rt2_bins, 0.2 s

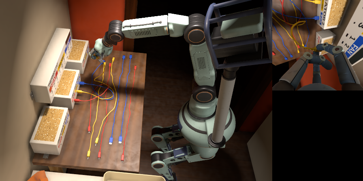R 541 -96 216, 44 -25 -86, 74 -44 51, 17, tips 0 28 102, 10 -1 141, -12 1 143. Base. Camera 345 938 1129, -2 -67 -74, -100 -5 7

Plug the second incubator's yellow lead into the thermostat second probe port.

0 141 146 136 127 128 158 221 128 128 128 128 128 128 128 128 128 128 128 128
